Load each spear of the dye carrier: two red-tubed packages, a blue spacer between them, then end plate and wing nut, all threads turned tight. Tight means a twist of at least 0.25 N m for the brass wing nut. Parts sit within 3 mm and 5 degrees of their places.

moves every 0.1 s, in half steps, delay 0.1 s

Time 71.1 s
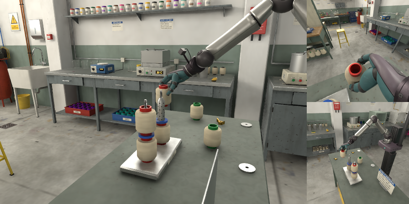C516 R511554497446579471452499587065t515506625i524586626m506587625r490542556l478541551e620462462

R489388424500450500500
R488396416500450500500
R486410408498454500500
R486428398498458500500
R486452402498468502500
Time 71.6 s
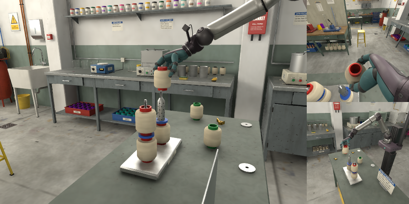C516 R509532480459579453424499565065t515506625i524586626m506587625r490542556l478541551e624454453

R490480418500480502500
R495498446500490502500
R497502472500496500500
hold
hold
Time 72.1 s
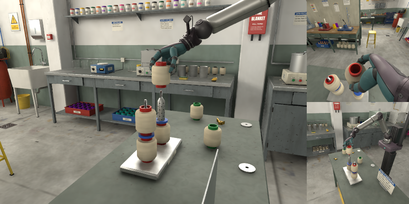C516 R506527464467578447415499552065t515506625i524586626m506587625r490542556l478541551e624453449

R504498502
hold
hold
hold
R504510500
R504526502
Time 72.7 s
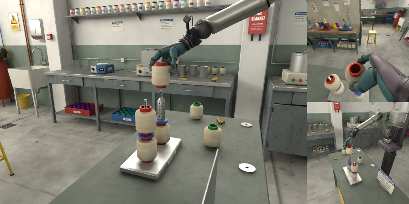C516 R506527464467578447415499552065t515506625i524586626m506587625r490542556l478541551e624453449

R504546502498500500500
R504556502
R504560500
R504558500
R504558500
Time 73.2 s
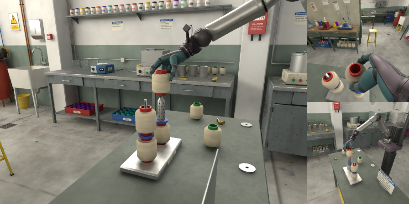C516 R506536464467578447415499552065t515506625i524586626m506587625r490542556l478541551e622456454

R504560500
R502574502
R502584502
R502582500e483548550
R504566500e487542542
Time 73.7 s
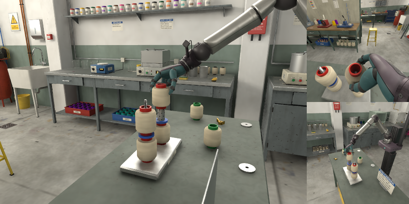C516 R506551464467578447415499552065t515506625i524586626m506587625r490542556l478541551e619463462

R504546500e491534532
R504532500e494526524
R504518500e496516514
Re496508506
hold
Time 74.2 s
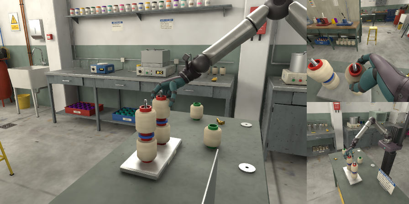C516 R507561464467578447415499552065t515506625i524586626m506587625r490542556l478541551e618469469

hold
Rt501517499i500491500m499491499r500501500
R504496502t500506500i500497500m500497500r500501500
R508484510t500499500i500501500m500501500r500499500
R514470520t500497500i500503500m500503500r500499500
R523452532t500495500i500505500m500505500
R533442537t500492500i500509500m500508500r500499504l500500503
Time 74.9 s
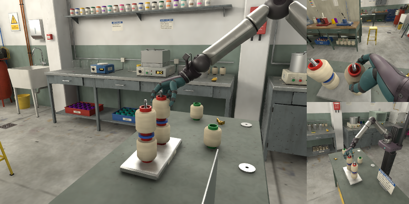C516 R507561464467578446415500552069t515504624i524587626m506588625r490542556l478541551e619468469

R549450533500498500500t500495500i500507500m500506500l500499503
R562460523502494500500r500499507l501498506
R564476513502492498500l500499503e542468497
R556484505502490498500r500500504l500500503e532476495
R536492499l500500502
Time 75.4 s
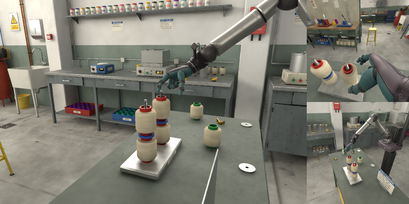C516 R517551471468578447413499550084t515497625i524596626m506596625r490540563l479540556e627460467

Rr500500502
hold
Rl500500501
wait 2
Ri499500500m500499500l501500501
Rt500498500i497503500m499486498
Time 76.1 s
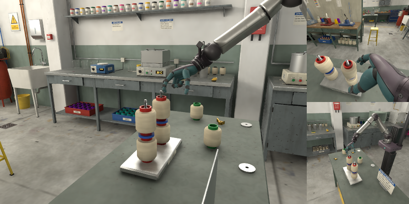C516 R521550471471579446412500547084t515497625i524596626m506596625r490541566l478540559e630458467

Rt501494499i495506499m499461482
Rt500492499i493508498m499455463
Rt500493499i494506498m501466458
Rt500496499i498504499m500488471
Ri499501500m501496486
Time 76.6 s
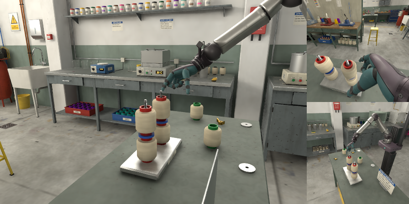C516 R521550471471579446412500547072t515489623i516604624m505547590r490541566l479540560e630458466

Rm501499494
Rm501499496
R512498500502496500500t500515502i499489502m500500498
R528496499504492500500
R552498497508482498500t500513501i500487500
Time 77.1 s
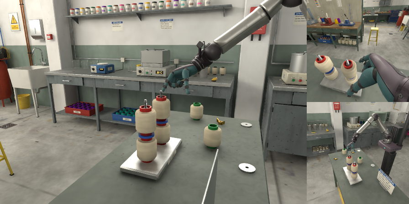C516 R522550471471579446411500546062t515494624i515599626m506544574r490541566l479540560e630458467

R576500493510472496500i500490493
R594508484512464494500i500490488
R602516476514460494500t500500497i500496492
R603528468514458496500t500505493i500497493
R597540460516456496500t500504493
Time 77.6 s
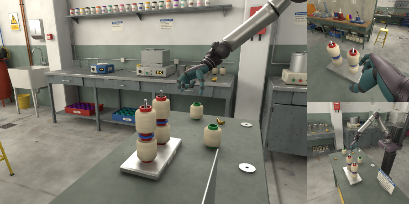C516 R537551469484584447404499529044t515504624i515583616m506544574r490541566l479540560e637454467

R587552450514456498500t500503493
R577562443516456498500t500503492
R567570437516456498500t500503500i500497500m500500499
R557574433516456500500t500500499i500500501m500499500
R547578429516458500500t500501497i500501500m500499500e472526521
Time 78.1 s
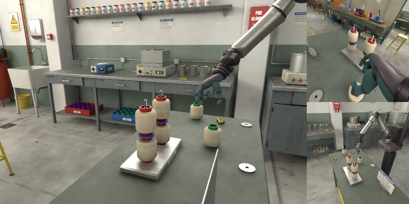C516 R557564457503590456400500494036t515511615i515580612m506544574r490541566l479540560e641454470

R539580425514458502500m500500501e464532521
R537582421516458504500
R536580419514456504500
R541578421514456506500
R549576423514456506500
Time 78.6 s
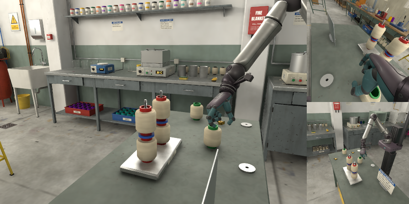C516 R564580443512594468406501467036t515512611i515582612m506543575r490541566l479540560e635461475

R555576429514462506500
R559576435512468506500
R553570447508478504500
R539558461504486504500
R524538476
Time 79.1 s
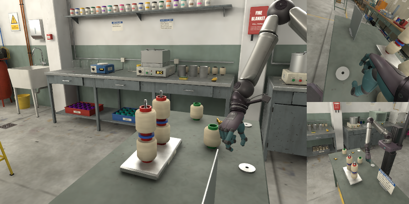C516 R576598428516597481419502442036t515512611i515582612m506543575r490541566l479540560e629473482

R512520488
hold
hold
hold
R508508492
R516520482
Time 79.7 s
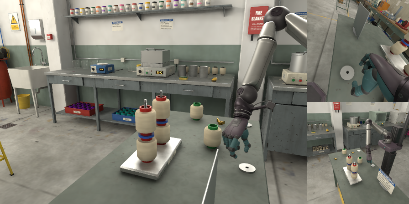C516 R578602426515597482420501440036t515512611i515582612m506543575r490541566l479540560e628479486

R522532474500500498500
R521538472
R520540476
R516538482
R510532490
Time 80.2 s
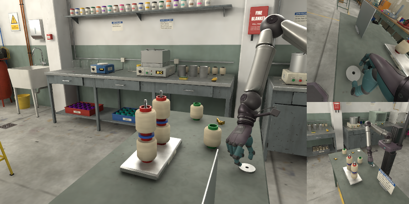C516 R581608421516597482420502440036t515512611i515582612m506543575r490541566l479540560e627488490

R506524494
hold
R502506500
hold
hold
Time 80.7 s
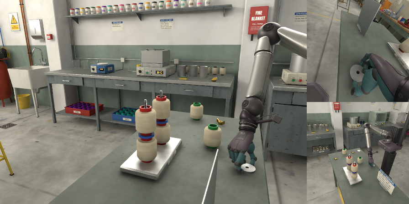C516 R582613420516597482420502440036t515512611i515582612m506543575r490541566l479540560e626494493

R502504500t501505495i501494496
R502506500
R502506500t499500501i500499500
R502504500t498503502i500494501m500500498r500500499l500500499
R502504500t499509501i501489500m500500497r500500497l500500497
Rt500514499i502486498m500500497
